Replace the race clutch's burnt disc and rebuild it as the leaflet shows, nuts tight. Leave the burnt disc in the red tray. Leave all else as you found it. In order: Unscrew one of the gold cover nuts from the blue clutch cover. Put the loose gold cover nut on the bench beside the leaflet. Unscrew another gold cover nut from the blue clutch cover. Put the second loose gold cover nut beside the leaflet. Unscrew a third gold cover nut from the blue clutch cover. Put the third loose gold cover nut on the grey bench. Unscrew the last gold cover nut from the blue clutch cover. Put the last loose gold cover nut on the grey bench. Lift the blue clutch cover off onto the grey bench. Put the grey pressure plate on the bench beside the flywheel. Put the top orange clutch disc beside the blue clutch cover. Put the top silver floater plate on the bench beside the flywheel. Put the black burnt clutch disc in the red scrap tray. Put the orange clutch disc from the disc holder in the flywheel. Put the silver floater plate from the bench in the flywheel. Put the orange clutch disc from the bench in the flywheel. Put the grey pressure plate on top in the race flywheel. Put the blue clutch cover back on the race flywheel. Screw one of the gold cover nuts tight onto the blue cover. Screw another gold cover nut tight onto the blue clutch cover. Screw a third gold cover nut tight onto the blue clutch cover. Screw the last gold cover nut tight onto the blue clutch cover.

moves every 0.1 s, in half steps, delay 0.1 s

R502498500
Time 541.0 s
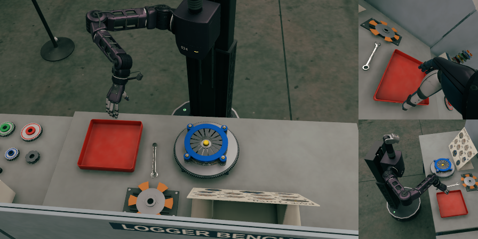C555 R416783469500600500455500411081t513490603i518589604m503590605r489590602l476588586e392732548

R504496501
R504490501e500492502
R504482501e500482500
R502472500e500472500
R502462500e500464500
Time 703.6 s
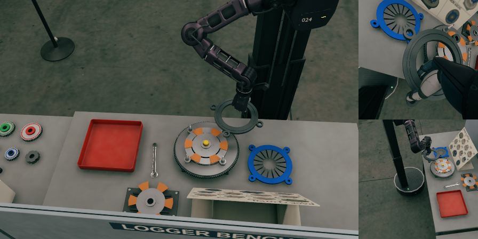C555 R552796477520582553464557426025t511504606i519542602m503541602r492543600l482532546e500721507

R557506560498476505500
R555510554497474503500
R544524543495480504500
R528542528494488502500
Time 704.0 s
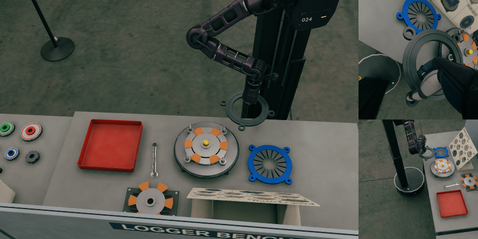C555 R562799488511582557477558422025t511504606i519542602m503541602r492543600l482532546e505729512

R514560514
R506570504494500502500
R504574499
R501576497
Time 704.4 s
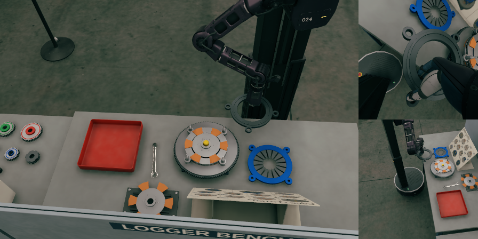C555 R564810491509581557480558421025t511504606i519542602m503541602r492543600l482532546e509734514

R501560497
R501530497
hold
hold
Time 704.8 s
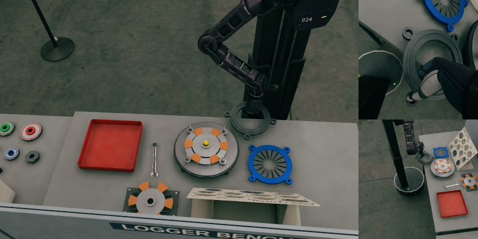C555 R564823491510581558479558421025t511504606i519542602m503541602r492543600l482532546e514739515

hold
R501498497494500502500
R500504496496502500500
R502508495
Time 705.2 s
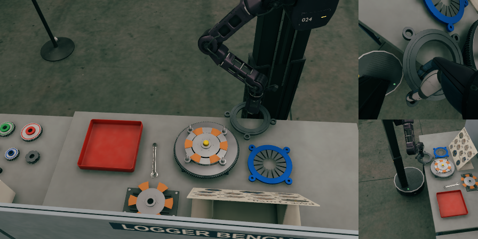C555 R564823491510581558479558421025t511504606i519542602m503541602r492543600l482532546e514739515

R502508495496502500500
R503508497
R501508497
R501510497499500503500
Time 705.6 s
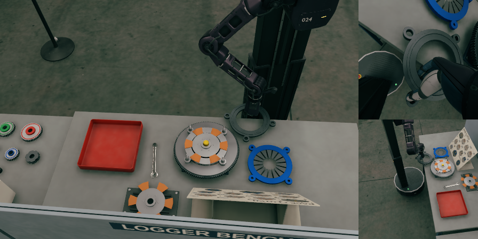C555 R564826491512580558480560422025t511504606i519542602m503541602r492543600l482532546e515740515

R500510496503500503500
R500506496502500499500
R500498496501500497500
hold
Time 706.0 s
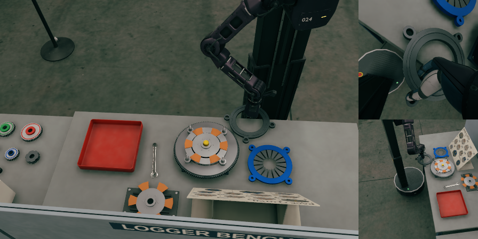C555 R564829491514577562481563425023t511504606i518540601m503540601r492542600l482532546e516741513

R501494497496500500500
hold
hold
hold
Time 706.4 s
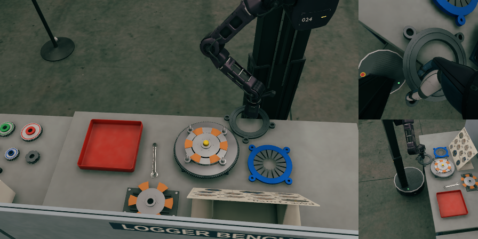C555 R564829490515577562482564425023t512504606i518540601m503540601r492542600l482532546e516741513

R502494499496500501500
Rt504503501i498497499m501499497r500499500
Rt509484497i498495498m501498496r500499500
Rt513477493i498492496m501498495r500499500
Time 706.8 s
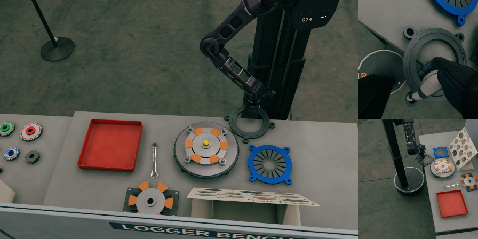C555 R564829490515577562482564425027t514501606i517541602m504541601r492543600l482532546e516741513

Rt515476491i500489494m501496494r500499499
R502502499504500499500t501490497i501488493m500494493
Rt493502501i501488493m500493494
Rt490508504i501491494m499493496
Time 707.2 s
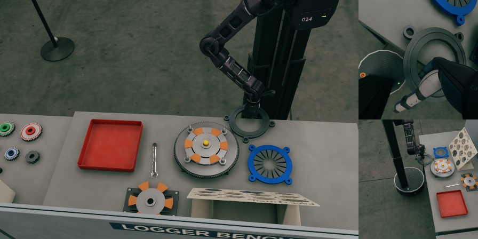C555 R564829491516577562482564425041t522483601i516534599m505538597r492542599l482532546e516741513

Ri500495497m499495499
R501496497t497504501i500499499m500497502
Ri501503502m499500503
Rt499501500i502505502m499501503
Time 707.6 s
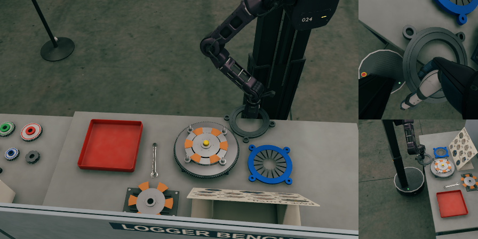C555 R564829491516576563483564426036t516489603i517538600m505538601r492542599l482532546e516741513

Ri503503501m499501500
Ri501499499m499499496
Ri498494496m499500496
Ri496489494m499499496
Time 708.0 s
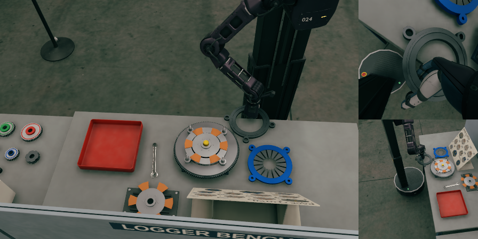C555 R564829491516576562483564426040t515490603i520542602m503542601r492544600l482532546e516741513

Ri497486492m501497495
R500500496498500501500i500487494m502494493
R500502496496500501500i501488494m501493493
R503504497490500502500i500489495m501494495
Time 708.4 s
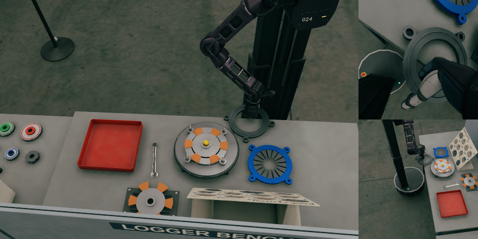C555 R564829491515577562482564425035t515489603i516536599m504538597r492542599l482532546e516741513

R505504496486500503500i500493497m500496498
R506502498481500505500i500498500m500499501
R504500499477500507500i501503501m500503504
R504498500480498503500i502506501m500506505
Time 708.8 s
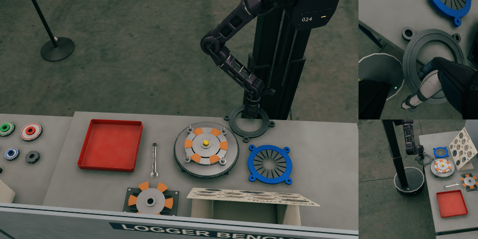C555 R564831491513585552480553418035t515490603i517537601m504537599r492542599l482532546e517742518

Ri502506500m498506504
Rm498505502
Ri499501499m500500499
Ri498497499m501497497
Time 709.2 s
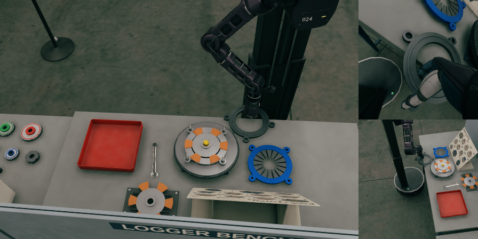C555 R564831490512587547481549415040t515490603i519542601m503542602r492542599l482532546e517741520

Rt498495498i498503503m500508504r497507503
Rt498490496i499503503m500514507
Ri499504503m499519508
Ri500505503m498520506
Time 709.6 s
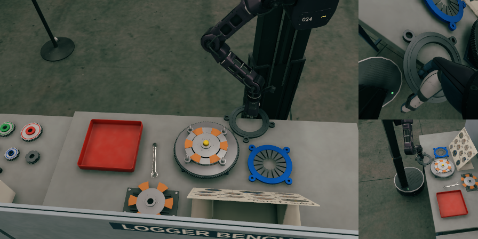C555 R564831491512587548481549415050t513483601i517544603m504547605r490548602l482532546e517741520

R500500494i501503502m497518504
Rm497510501
hold
hold
hold
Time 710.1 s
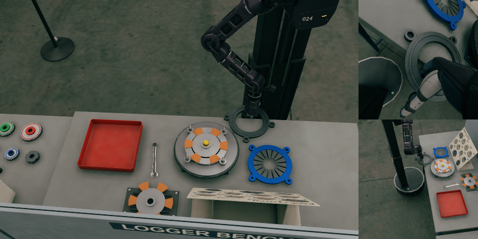C555 R565830492512587547481549415059t513480599i518548606m502555608r489549602l482532546e517741520

hold
Rm501499499
Rm502495498
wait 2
Rm500500499
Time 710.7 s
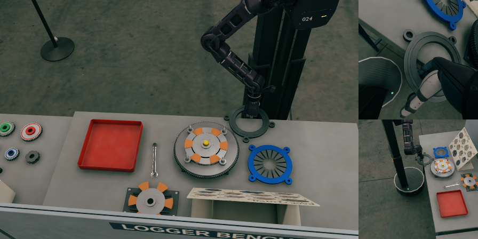C555 R564831491512587547480549415056t513480599i518548606m503548606r489549602l482532546e517741520

hold
hold
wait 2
R500500496492500501500e496498501
R500500496484500502500
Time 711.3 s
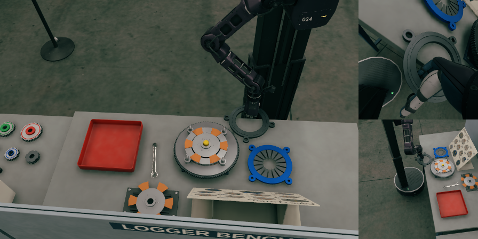C555 R564831491512588546480548414055t513480599i518548606m504546604r489549602l482532546e517741520

R500500496479500502500
R500500496479500502500
R501494491481502501500
R499488485487502501500
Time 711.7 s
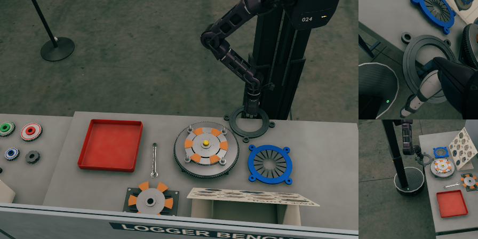C555 R564831490511593535480537409055t513480599i518548606m504546604r489549602l482532546e517741524

R498478484
R497464486501500502500
R499440492
R500424496
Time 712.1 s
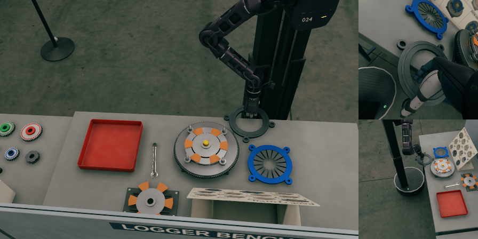C555 R563825487511594532479534408056t513480599i518548606m503548605r489549602l482532546e516739525

R503442497502498499500
hold
R502496499
hold
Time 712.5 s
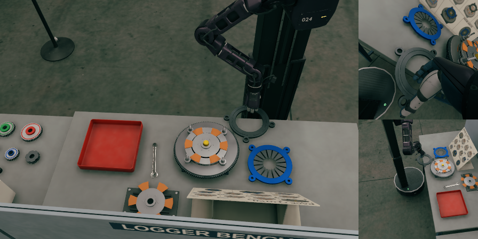C555 R563816487511594533480534408056t513480599i518548606m503548605r489549602l482532546e511735524

hold
Rt500510504i497535500m501486478r502483478l500500504
Rm502489461r502485457
Ri496530499m501492464r502489459l500501503
Ri497516496m501500480l500501501
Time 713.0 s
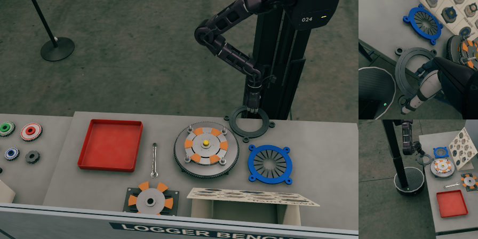C555 R563816487511594533480534408056t513488602i516578607m505535575r491531571l482532549e511735524

Rr500500493
Ri499505498m500501497r500501496
Rr500500498
hold
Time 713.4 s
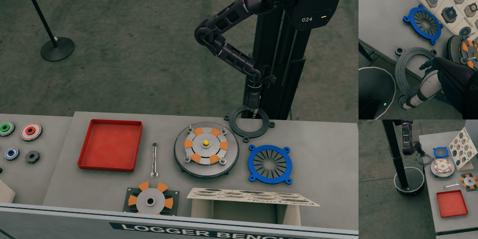C555 R563816487511594533480534408060t513490603i513589604m505536563r492533556l482533550e511735524

Rr500501499
hold
R502494499t500505501i499495501
R502466499t500511499i499486495
R502434499t500515493i500483489e472470489
R498420494t499514487i500487487
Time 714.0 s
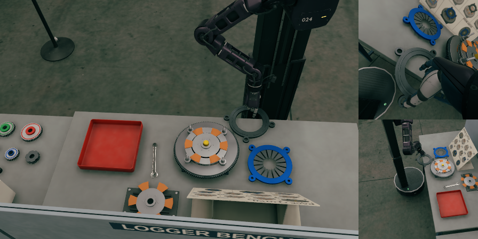C555 R563814487511594533480534408053t513494604i512583604m505537563r492534555l482533550e510734524

R489424487497502499500t500511493i500496499m500500499
R466442466491506493500t500516496i501487498m500500498r500500498l500500499
R444460449482510487500t500501497i500499498m500499500r500500501l500500501
R425474432475512484500t500505499i501493496m500500499r500500499l500500499
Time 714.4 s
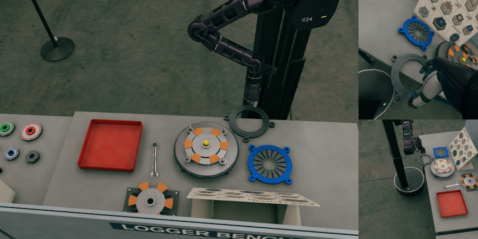C555 R559799483514595529478531407024t513514595i513564595m505537562r492534554l482533549e500721520

R418482426472512483500t500493498i500507497m500500501r500500501l500500501
R417486423474512482500t500496498
R416486421474512482500e476436481
R417486423472514483500e487458499
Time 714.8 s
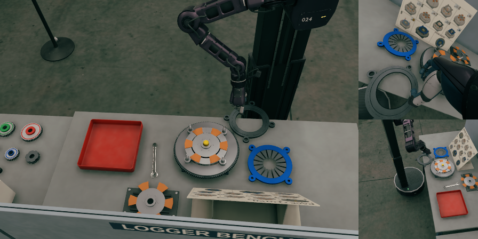C555 R543796468527596510474518405030t513510592i513569591m505537562r492534555l482533550e493706515

R417488423472514483500
R416492425472514483500
R414498426475512484500
R415510428483508489500
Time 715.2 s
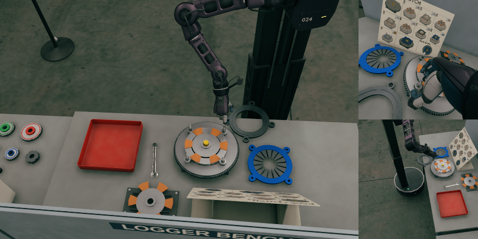C555 R527794453539592491467504406031t513509591i513570591m505537562r492534555l482533550e493706520

R416524427
R416534427
R422536431
R448524454
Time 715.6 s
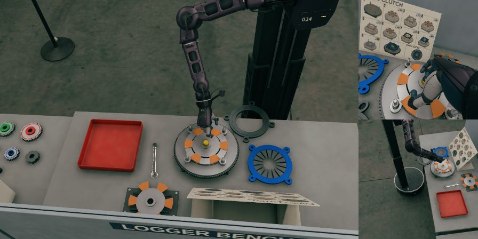C555 R510798439542590485465501406031t513509591i513570591m505537562r492534555l482533550e495712512

R478510481499502503500
hold
R503498503
hold
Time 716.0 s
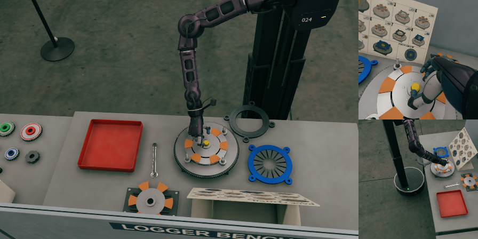C555 R505801435541590484464500407031t513509591i513570591m505537562r492534555l482533550e496713510

hold
R502516499
R504530499
R504540500
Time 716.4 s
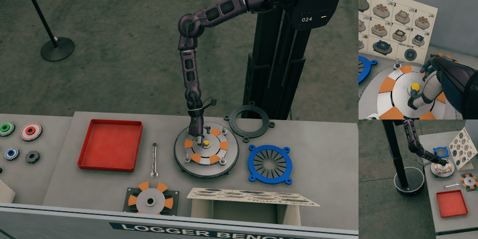C555 R505802435541590484464500407031t513509591i513570591m505537562r492534555l482533550e497716509

R504538499
R504532500
R502524499
R502518499
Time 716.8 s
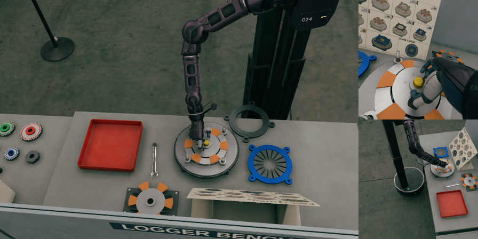C555 R506809435541590484464500407031t513509591i513570591m505537562r492534555l482533550e500721509

R503518501
hold
R507510502
hold
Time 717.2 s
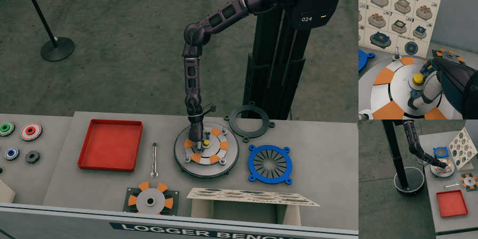C555 R505811435541590484464500407031t513509591i513570591m505537560r492534555l482533550e501724508

Rm500500503
Rt499499500
Rt500505500i500495501m500500502
hold
hold
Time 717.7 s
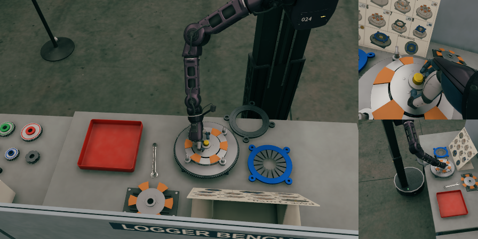C555 R505811435541590484464500407027t514512591i513567591m505536561r492534555l482533550e501724508

Rt500504500i501495500
Rt499504499i500495499m500500501l500500499
Rt500515496i502484494m500500499r500500498l500500498
Rt502525491i504476488m500500498l501500498
Rt502527490i505475487m500500498r500500497l501500498
Rt502528490i505474487m500500497l501500498
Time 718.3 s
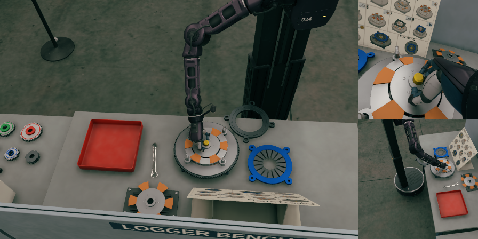C555 R505812435541590484464500407023t514515590i513565591m505537560r492534553l482533548e501724508

Rt503528489r500500498
Ri505473486m500500498r500500498l500500498
Rm500500498r500500498l500500498
hold
Rm500500498r500500498l500500498
hold
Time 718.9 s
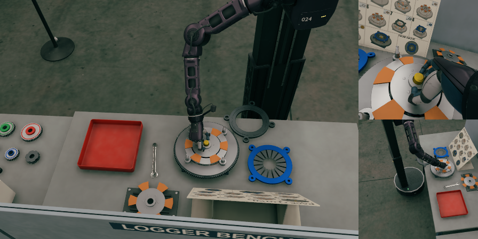C555 R505812435541590484464500407023t514515591i514565591m505537555r492534550l482533545e501724508

Rm500500498r500501498l500501498
R507500497
R507498497
R507496497
R507492497m500501499r499501499l500501499
R507488497
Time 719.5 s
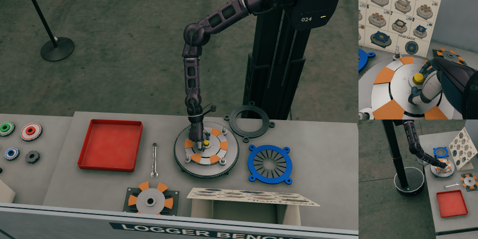C555 R505811435541590485464500407023t514516591i514565591m505537554r492535548l482534543e501723508

R507482497
R507476497
R506472498
R506468498
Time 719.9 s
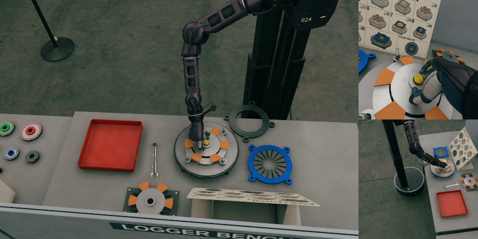C555 R505810435541590485464500407023t512516592i514565592m505538553r491535547l482535542e500721509

R506462498t505528486r500501500
R506456498
R506450498
R502450499
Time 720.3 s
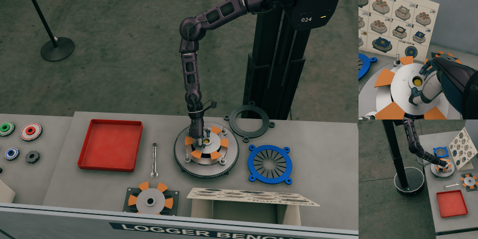C555 R506804435541590484464500407023t513515593i514564592m505538553r491536547l482535542e497716509

R500448500
R500464500
hold
hold
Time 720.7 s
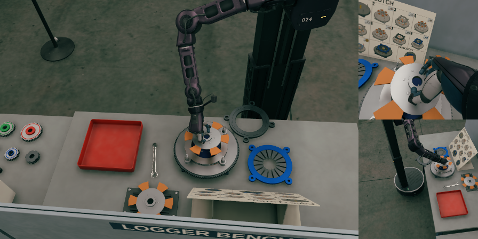C555 R506795435541590484464500407023t514515593i514564592m505538553r491536547l482535542e494708510

hold
R545500489
R588500479
R619500469e508518460
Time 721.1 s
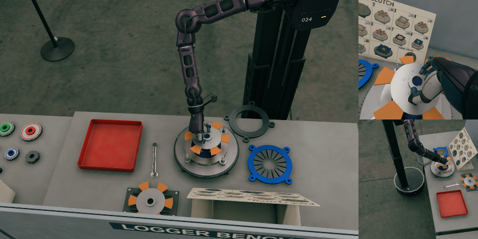C555 R510795434541590484464500407023t514515593i514564592m505538553r491536547l482535542e494709508

R620500471e513524456
R619500469e518536459
R618502472e527548464
R618502472
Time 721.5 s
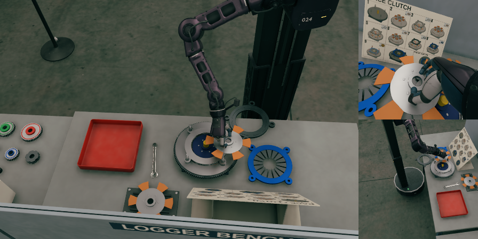C555 R530796429541590484464500407023t514515593i514564592m505538553r491536547l482535542e496714502

R618502472
R616506473
R608516476
R593534479
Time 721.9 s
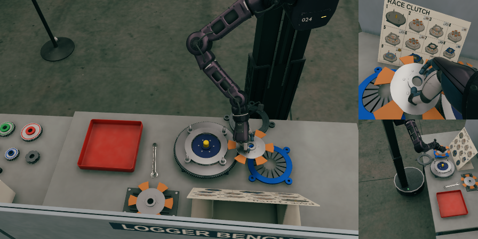C555 R555798422541590484464500407023t514515593i514564592m505538553r491536547l482535542e507730495

R573554483e564564482
R559570486e567560485
R551578489e569556489
R535566495
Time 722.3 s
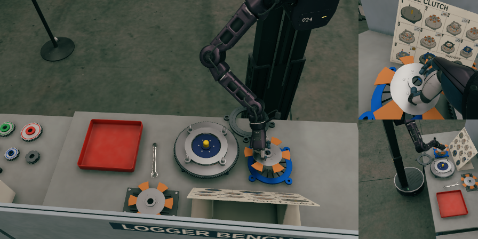C555 R569810419541590484464500407023t514515593i514564592m505538553r491536547l482535542e520742492

R515548499
R501534502t503528484i505474486
R499532503
R500524504
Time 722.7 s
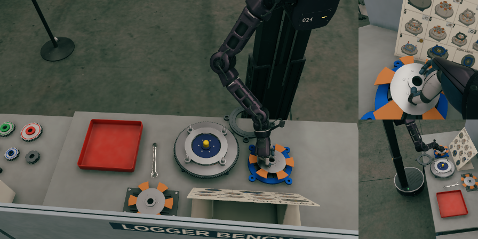C555 R572819418541590484464500407023t514515593i514564592m505538553r491536547l482535542e526746492

R501514502
R501508502
R503506501
R501506502
